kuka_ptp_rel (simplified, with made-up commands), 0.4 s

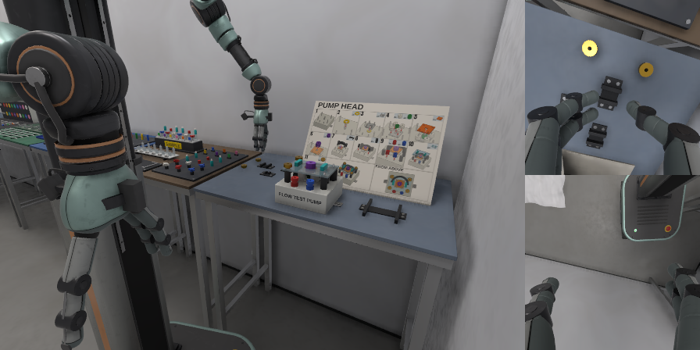R joints -44 19 125 14 -80 -79, 181 -289 138, 0 0 -100, 0 100 0, 126, tips 0 -75 146, 12 74 147, -12 74 147. L joints -53 63 90 63 -37 -94, 151 551 88, 0 0 -100, 7 100 0, 33, tips 0 26 146, 12 -24 146, -12 -25 146. Torso joints 945. Base. Camera 412 -512 374, -22 91 -35, 97 23 -2

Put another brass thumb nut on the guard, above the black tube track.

R: PTP_REL {A1 -0.04, A2 0.08, A3 -0.01, A4 0.06, A5 0.08, A6 0.04}
L: PTP_REL {A1 7.38, A2 -6.44, A3 -16.76, A4 11.04, A5 -0.03, A6 -21.78}
L: GRIP(32.9)
